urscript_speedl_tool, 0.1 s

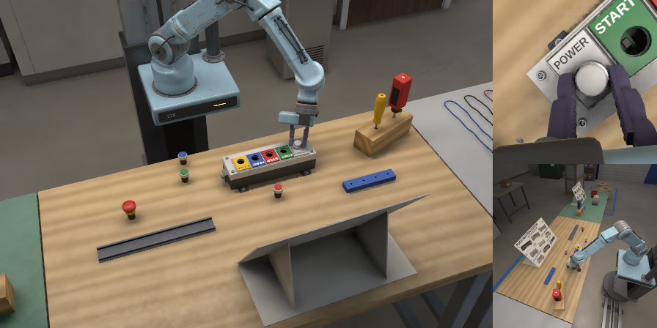R 150 1087 1182, -10 85 -52, -98 0 19, 27. Base. Camera 1170, -1 70 71, 100 2 0

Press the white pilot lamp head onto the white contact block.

speedl(in_tool([0.000, 0.000, 0.000, 0.00, 0.00, 0.00]), a=5)
rq_move(252)
set_base([0.000, 0.000, 0.00])
